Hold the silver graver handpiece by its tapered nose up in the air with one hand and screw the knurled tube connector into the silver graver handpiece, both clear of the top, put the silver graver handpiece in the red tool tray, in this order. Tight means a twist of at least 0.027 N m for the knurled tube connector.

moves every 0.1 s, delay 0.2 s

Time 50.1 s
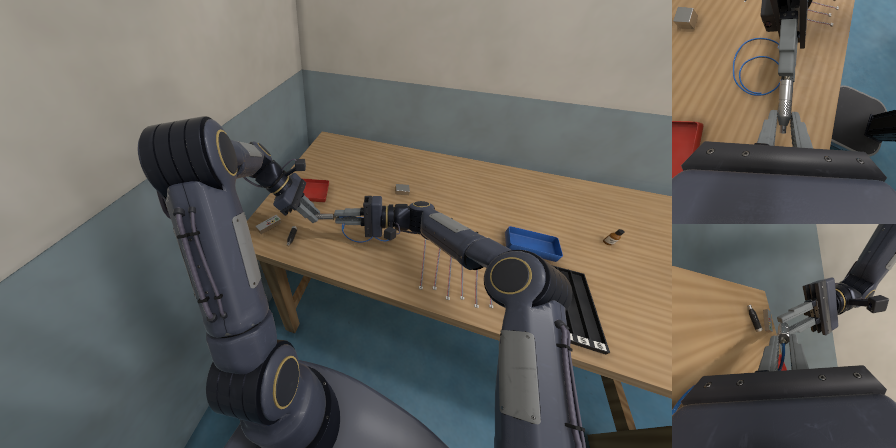C547 R499630381402515515485401503015e576590302 L485633383563577491485500401019e453544322

hold
R500499499500500500485
hold
hold
hold
hold
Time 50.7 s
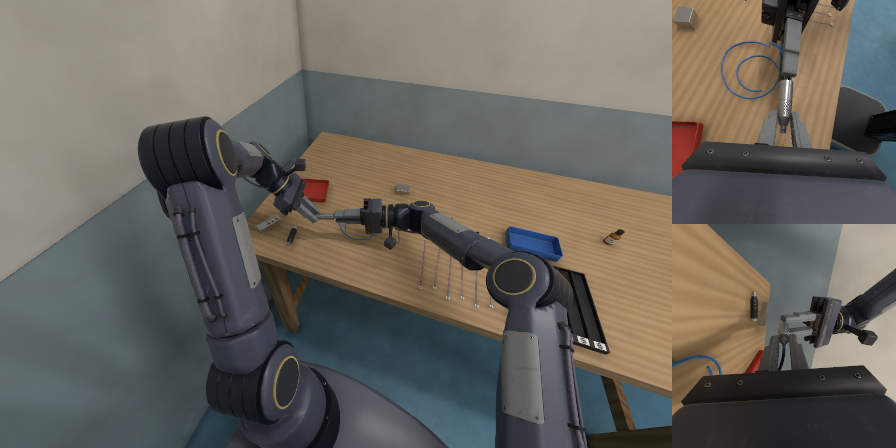C547 R499630381402515515482403483014e576590302 L485633383563577491485500401019e453544323

hold
hold
hold
R500499498478503504500
R500499498456507507500
R500499498448508508500
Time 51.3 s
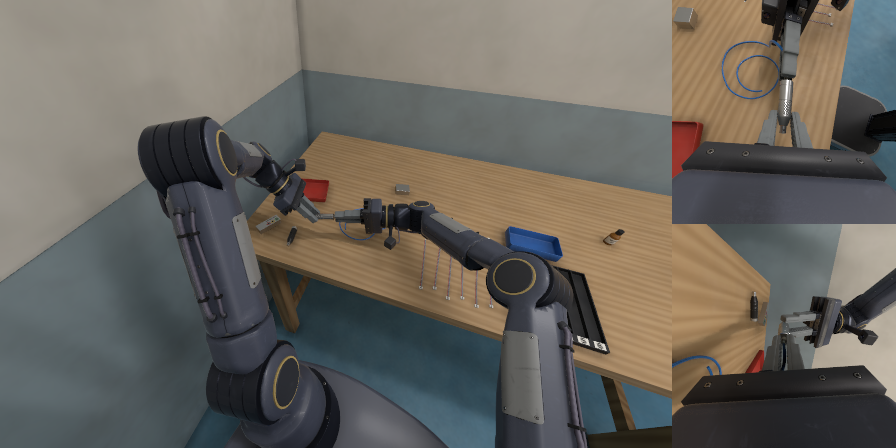C547 R499630381402515515484401495007e576590302 L485633383563577491485500401019e453544323

R500498498448507508500e489495501
R500499499447508508500
R500499499448508508500
R500499498448508508500
R501499498447508508500
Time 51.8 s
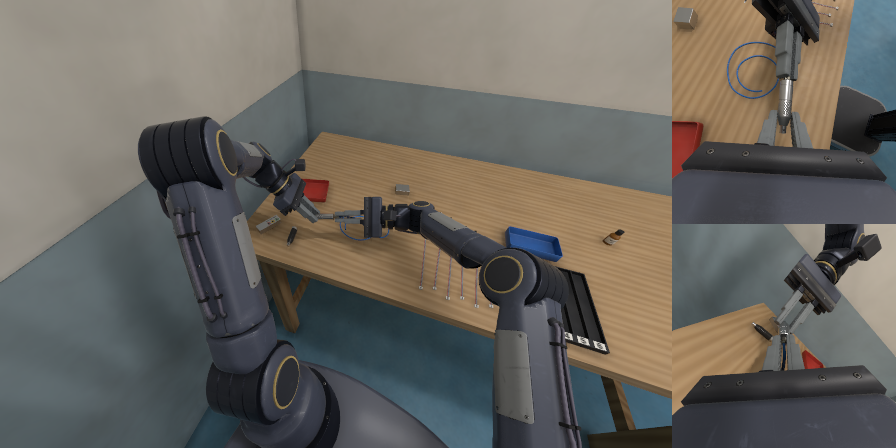C547 R499630381402515515501433574007e572588302 L485633383563577491485500401019e453544323

R500498498446508508500
R500498499447508508500
R500498499447508508500
R500499499448508508500
R500499499458507507500
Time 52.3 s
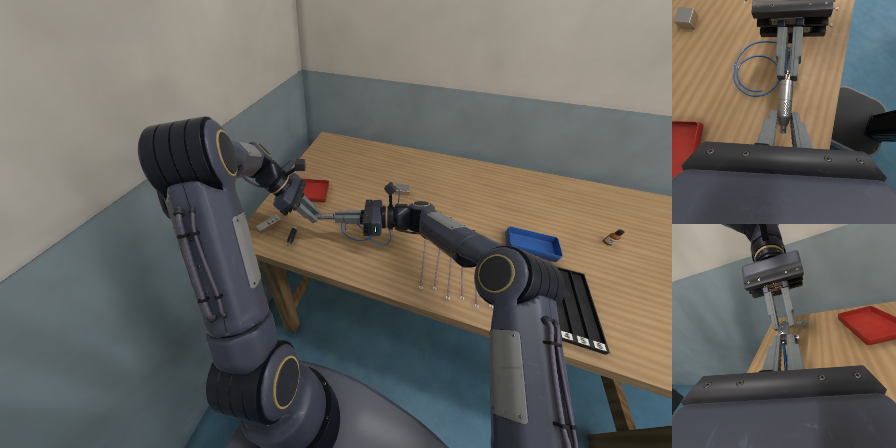C547 R499630381402515515519535592007e569586303 L485633383563577491485500401019e453544323

R501499499466505506500
R501499498471504504500
R500499498474504504500
R500499498484503503500
R500499499494501501500
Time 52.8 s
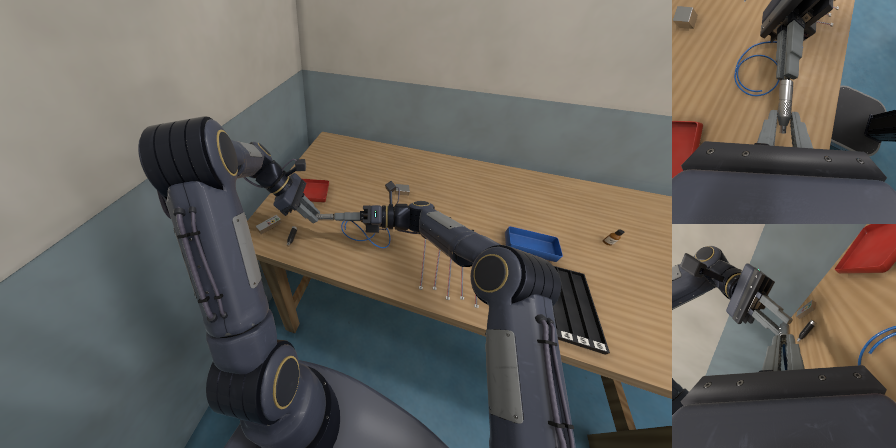C547 R499630381402515515521584551007e568586303 L485633383563577490485500401019e453544323

hold
hold
R500499498500500500516
hold
hold
hold
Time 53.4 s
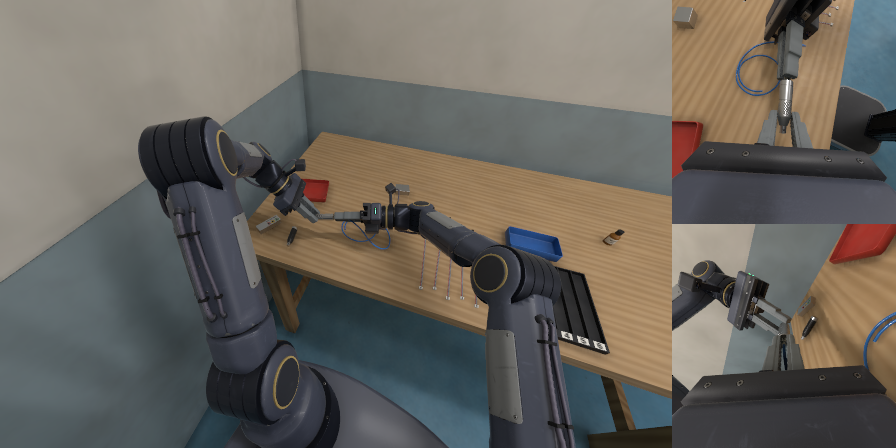C547 R499630381402515515520587546008e568585303 L485633383563577490485500401019e453544323

hold
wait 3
R501499499523496497506
R501499499546493493500e501503501
R501500499555492492500
R502497498552492492513
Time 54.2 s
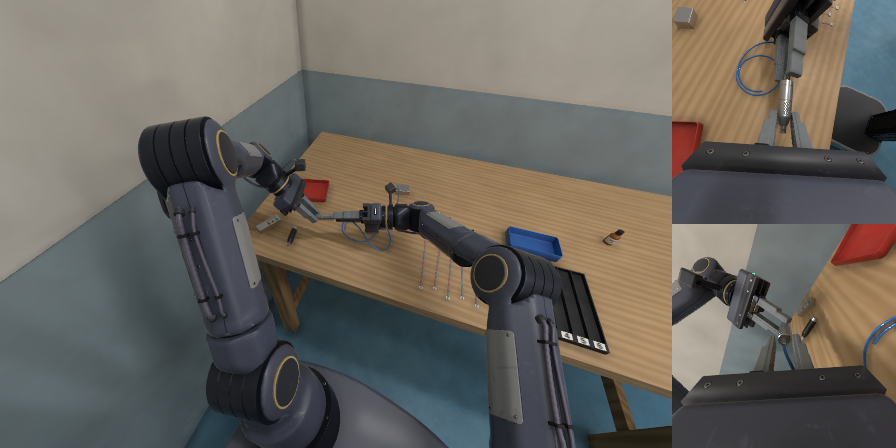C547 R499630381402515515521574564023e568586303 L485633383563577491485500401019e453544323

R512485498534494492500
R522472498515497492503 L500499500500499500500
R525471497507498490500 L498500507500497500500
R522476495505497488503 L495502517500494501500
R520478494506497486500 L491504529500490502500
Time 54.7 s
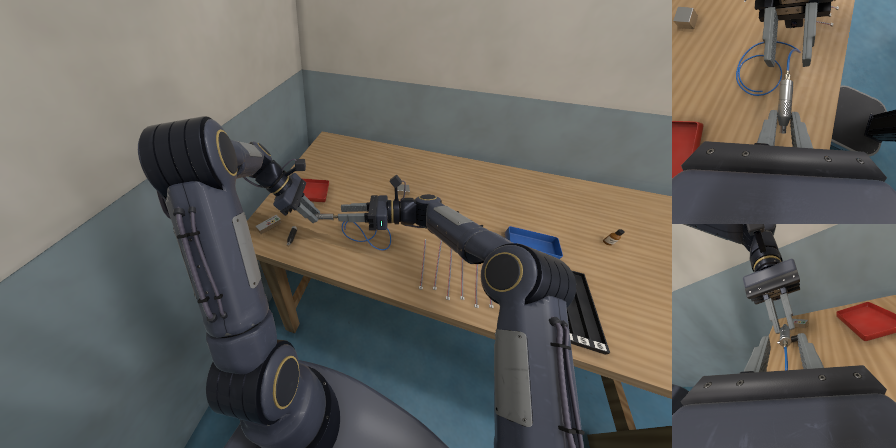C547 R503624381403519515519520596039e571582300 L485633383563577491485500401019e453544322

R519480493506497485500 L488506538500486503500
R518481494506497486500 L486507544500484504500
R516484495505498489500 L486507546500484504500
R512488496503498492500 L486507547500483504500
R507493497502499495503 L485507546500483504500
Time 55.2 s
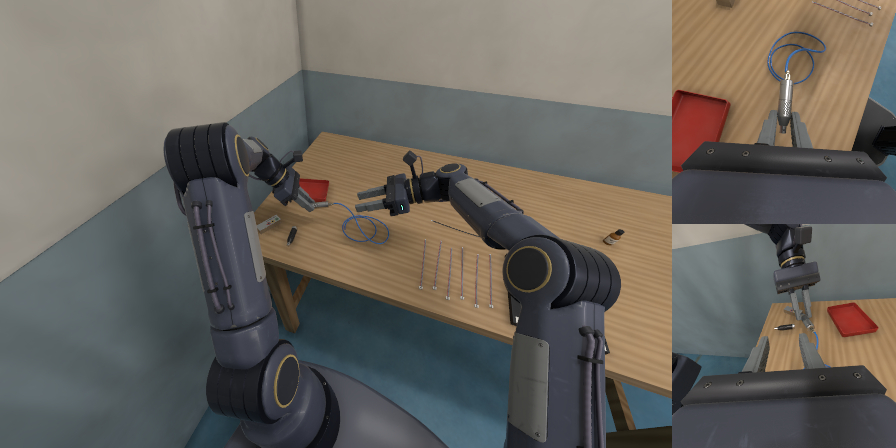C546 R515612378410542513516504599042e570568293 L479636402559580504508499400019e455552333

R503496498 L485508546500483503500
L486507546500483503500
L486506542500485504500
L488505537500487503500
L491504528501489502500
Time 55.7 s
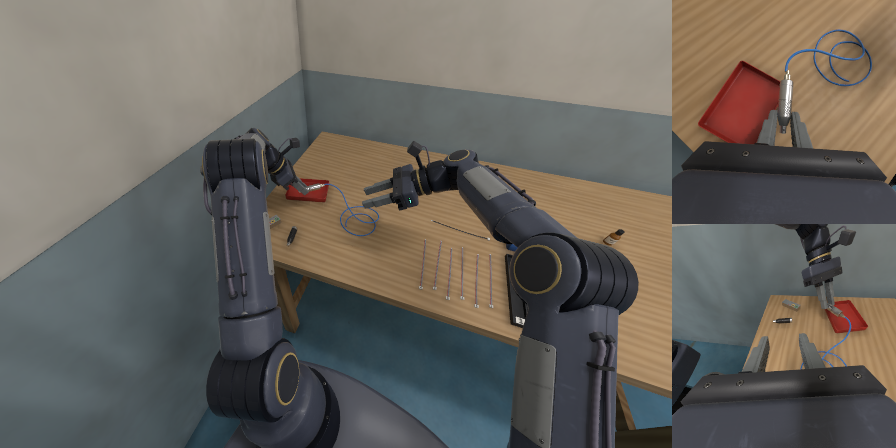C547 R518610378413547514516500599045e570566292 L472641427550584519537499407019e458566345

L493502518501492501500
L497499508
hold
hold
hold
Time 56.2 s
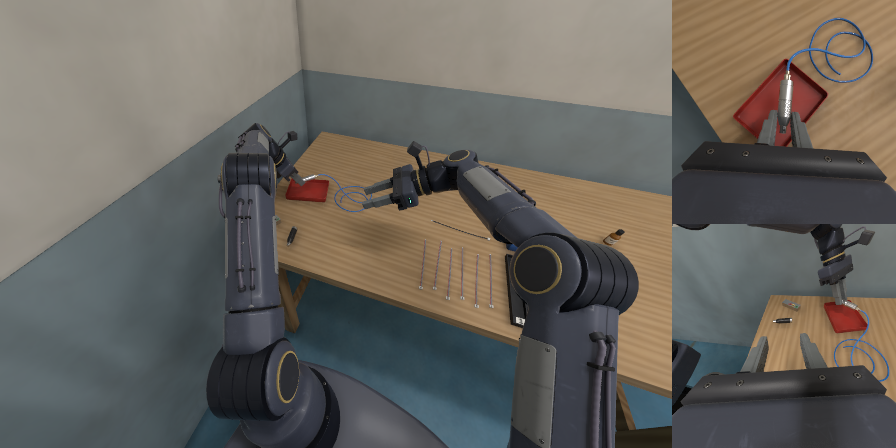C547 R518610378413547514516500599045e570566292 L468643438545586525549500413019e459573349

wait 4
L501510500500500501500
L502521501
L502524501
L500519500
L500514498
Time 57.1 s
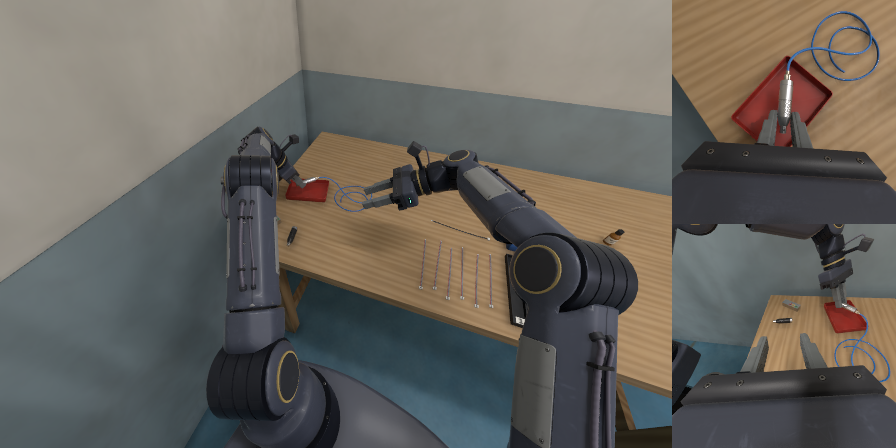C547 R518610378413547514516500599045e570566292 L468649439544586525549500413019e459576351

L500509498
L500504499
hold
hold
hold
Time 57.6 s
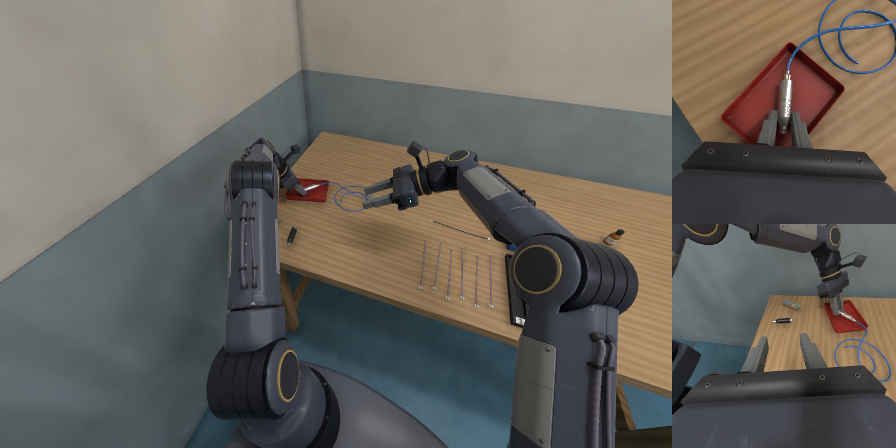C547 R518610378413547514516500599045e570566292 L468655439544586525549500413019e459578352

hold
L501499498500500500510
L501499498500500500508
hold
hold
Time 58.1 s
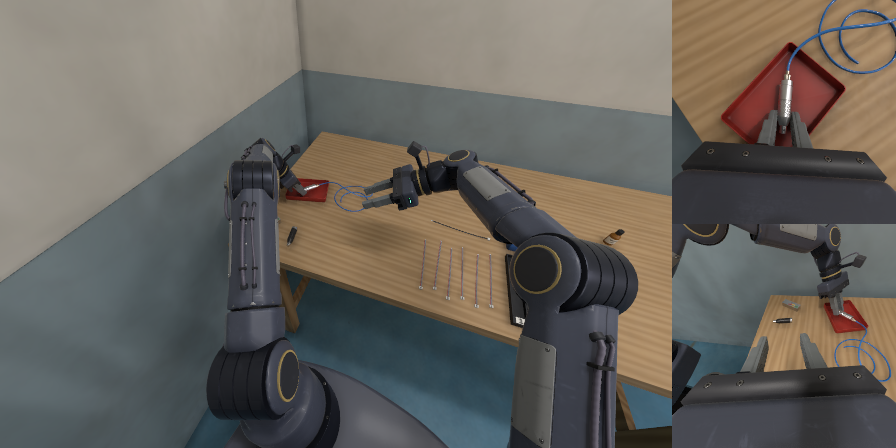C547 R518610378413547514516500599045e570566292 L468655439544586525549500413019e459578352

L500495499
L500488499
L501477497500500500507
L501465493
L500458486500500500515
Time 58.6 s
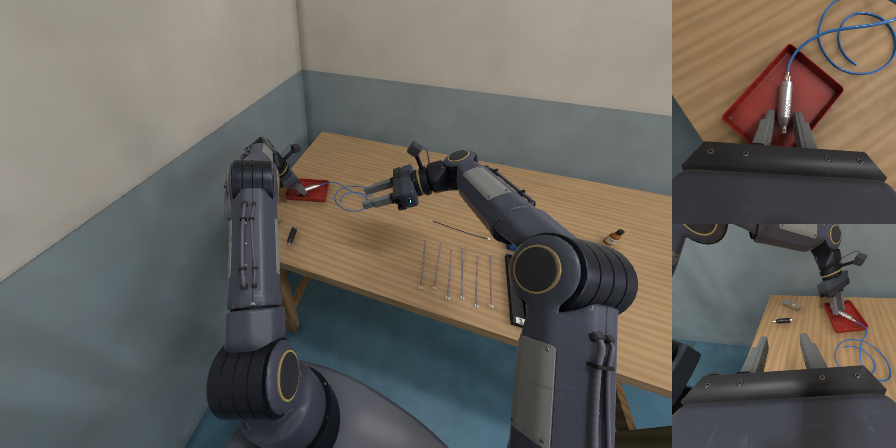C547 R518610378413547514516500599045e570566292 L468652439545586525549500413027e459576351

L500456476
L501461471500501500504
L501471475
L501482484
L500492492
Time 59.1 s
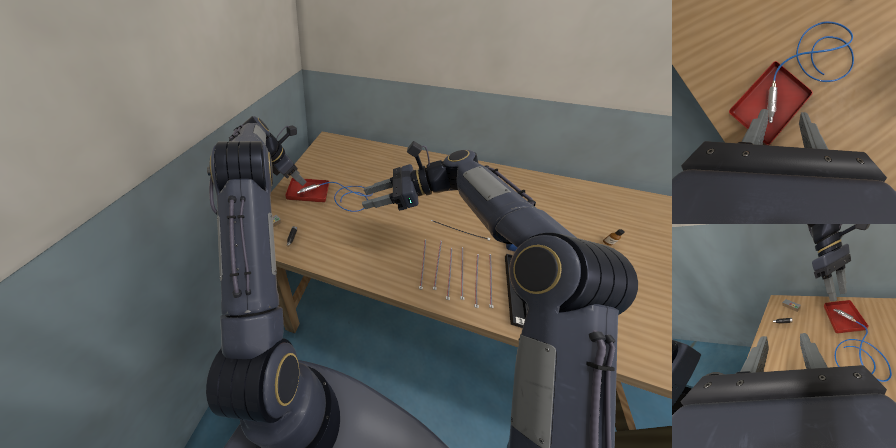C547 R518610377413547514516500599045e570566292 L469632429545586525549500413045e459559339

hold
hold
hold
hold
hold
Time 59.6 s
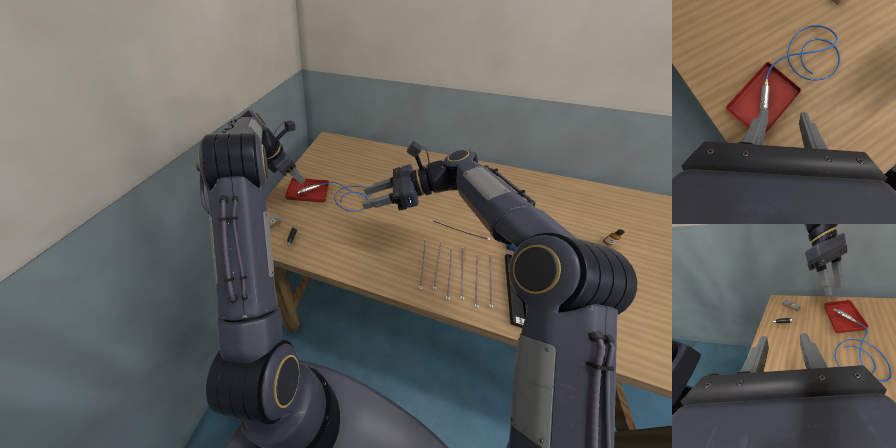C547 R518610378413547514516500599045e570566292 L469629427545586525549500413045e459557338

hold
hold
hold
hold
hold
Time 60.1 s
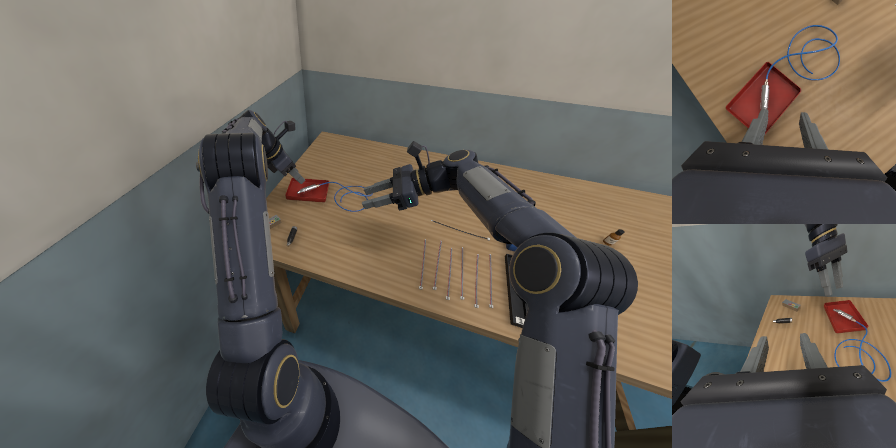C547 R518610378413547514516500599045e570566292 L469629427545586525549500413045e459557338

done
